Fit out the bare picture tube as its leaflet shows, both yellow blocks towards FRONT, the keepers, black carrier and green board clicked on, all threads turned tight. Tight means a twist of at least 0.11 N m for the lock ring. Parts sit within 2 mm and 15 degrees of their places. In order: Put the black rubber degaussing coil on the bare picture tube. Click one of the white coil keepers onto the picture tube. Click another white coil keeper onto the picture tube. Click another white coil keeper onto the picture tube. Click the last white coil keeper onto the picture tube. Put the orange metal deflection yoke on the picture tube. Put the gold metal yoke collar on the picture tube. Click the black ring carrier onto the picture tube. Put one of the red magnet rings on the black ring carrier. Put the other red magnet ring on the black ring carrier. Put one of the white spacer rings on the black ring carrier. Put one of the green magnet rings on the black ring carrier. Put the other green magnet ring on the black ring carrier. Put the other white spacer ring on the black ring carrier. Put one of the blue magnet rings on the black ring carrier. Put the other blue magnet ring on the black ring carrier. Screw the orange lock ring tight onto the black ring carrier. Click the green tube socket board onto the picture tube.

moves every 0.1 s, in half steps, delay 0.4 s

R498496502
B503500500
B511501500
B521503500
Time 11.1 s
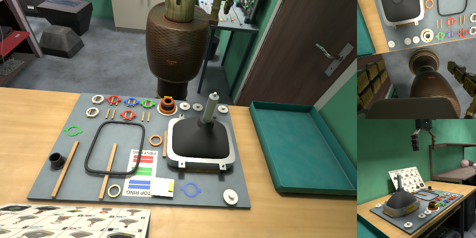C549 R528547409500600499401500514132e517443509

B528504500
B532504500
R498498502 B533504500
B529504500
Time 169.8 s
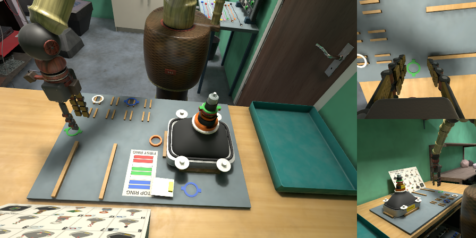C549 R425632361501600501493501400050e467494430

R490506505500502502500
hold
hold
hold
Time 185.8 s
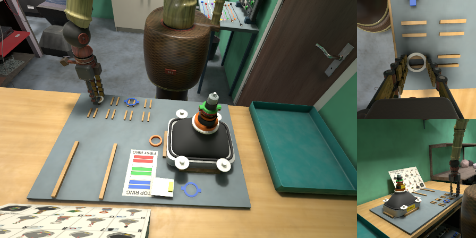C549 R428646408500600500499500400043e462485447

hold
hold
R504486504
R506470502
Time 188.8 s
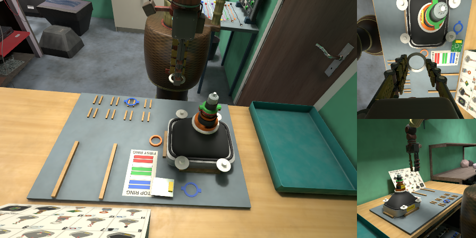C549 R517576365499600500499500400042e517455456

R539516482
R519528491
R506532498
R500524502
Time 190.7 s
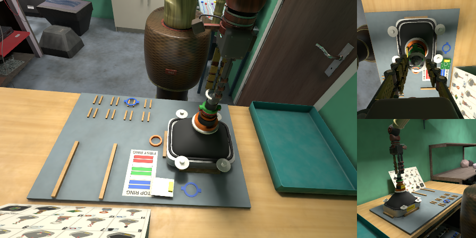C549 R539579354500600500499500400042e524461446

R498518502
R498514504
R498512504
hold
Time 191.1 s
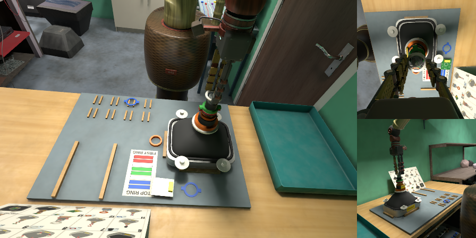C549 R539582354500600500499500400042e525462445

R498500502
hold
hold
R498508502
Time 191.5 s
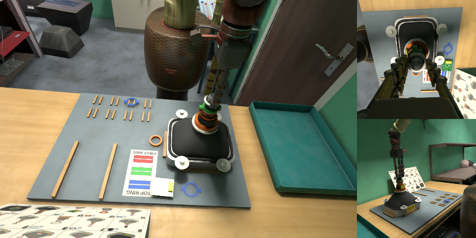C549 R539586354500600500499500400042e525463444

R498518502
R498522502
R498514502500500500510
R498506504500500500508
hold
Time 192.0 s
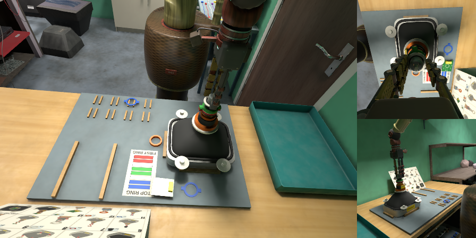C549 R539587354500600500499500400042e525464443

hold
hold
hold
hold
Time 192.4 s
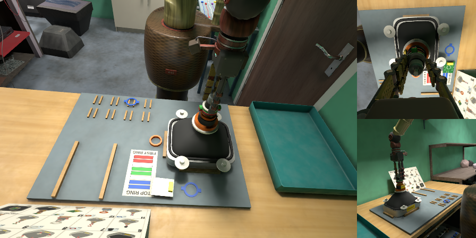C549 R539591354500600500499500400042e525465442

R498496502
hold
hold
R498482502
R498466502
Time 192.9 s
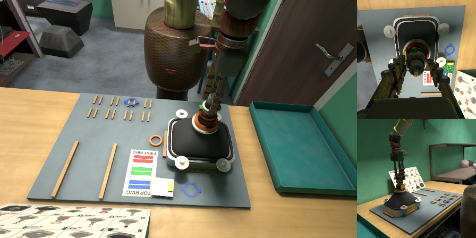C549 R539591354500600500499500400050e525465442

R498442502
R498424502
R500406498498502498500
R502398494
R505404484500502500500
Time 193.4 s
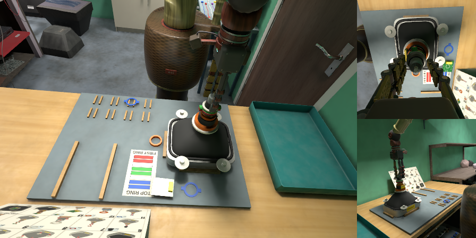C549 R539585354500600500499500400050e525462444

R506422474
R508454463502502500500
R507482455
R505514450500502500500
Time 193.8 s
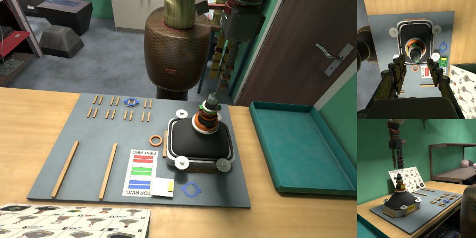C549 R540564352500600499498499400050e524457450

R501540444500502500500
R495566442500502500500
R491584440498502500500
R489592447498502500500
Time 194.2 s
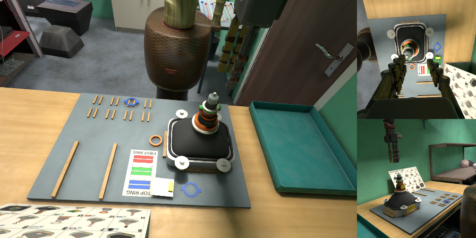C549 R542560342500600500497500400050e525462443

R487596453498502500500
R483598457
R482600461498502498500
R480600463498504498500
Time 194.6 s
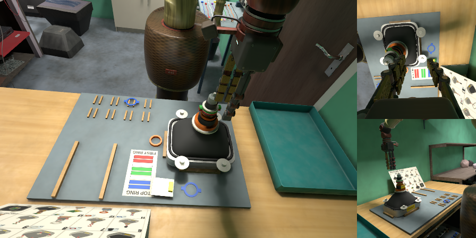C549 R541577329500600501495501400050e526474428

R478602467
R478604471
R478604473496502500500
R479604477
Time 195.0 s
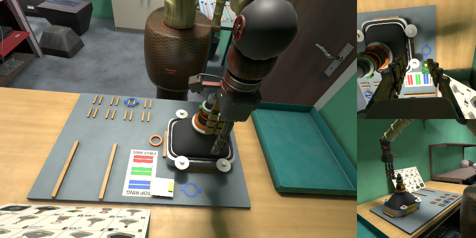C549 R537598320500600501493501400050e525488417

R479600481498502500500
R483590487498502500500
R490574493
R494550498498502500500
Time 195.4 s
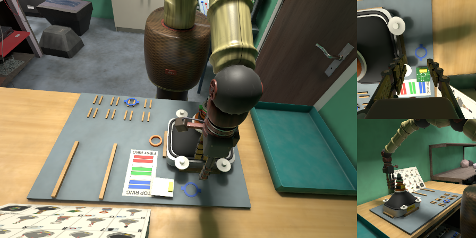C549 R533621313500600501492501400050e524504408

R496530502
R498512502
R498504504498500500500
hold
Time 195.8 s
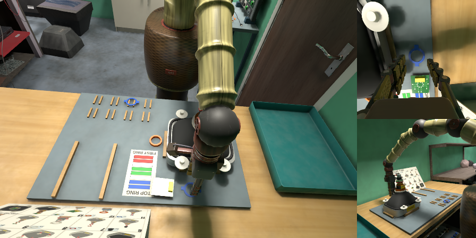C549 R531638311500600501490501400050e523516403

hold
hold
hold
R500508504
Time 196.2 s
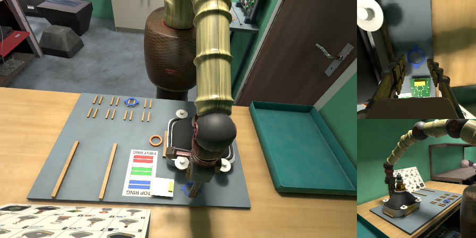C549 R530640311500600500490500400050e523517402

R502520504
R502530504500498500500
R500530502
R500524502
R498514504
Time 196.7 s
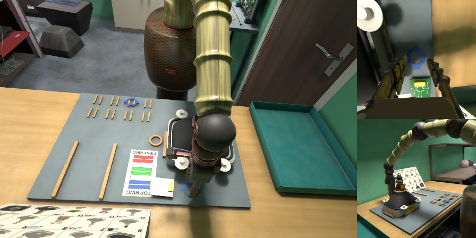C549 R531642311500600500490500400050e523519402

R498504502
hold
hold
R498500504502500500490
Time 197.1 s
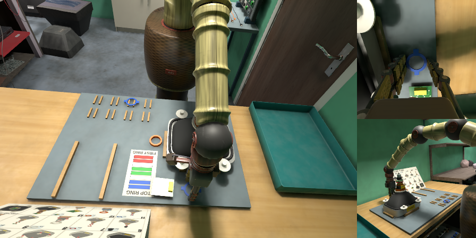C549 R531648311500600500491500400050e523522401

R498500504500500500490
R498500504500500500484
hold
hold
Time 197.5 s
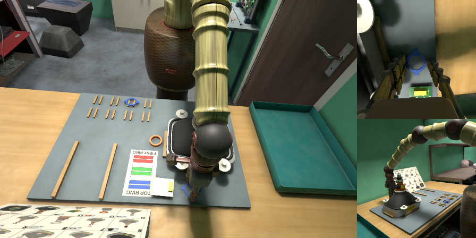C549 R531648311500600500491500400050e523523401

hold
hold
hold
hold
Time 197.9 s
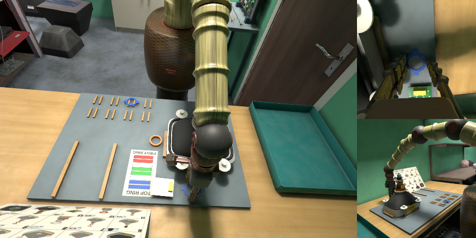C549 R531648311500600499491499400043e523522401

hold
R498488506
R500470504
R502440498
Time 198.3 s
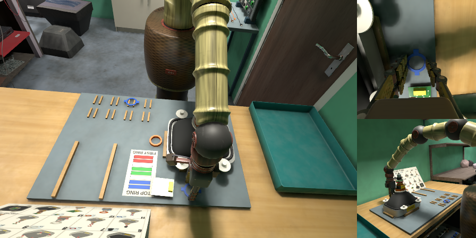C549 R531648311500600499491499400042e523522401

R502418500
R500400504500496500500
R501390510502494500500
R501384514502494500500
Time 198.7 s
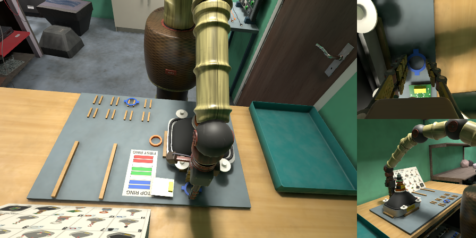C549 R531643311500600500491500400042e523519402

R501384518502494500500
R501384524500494500500
R504384532500494500500
R506388540502494500500
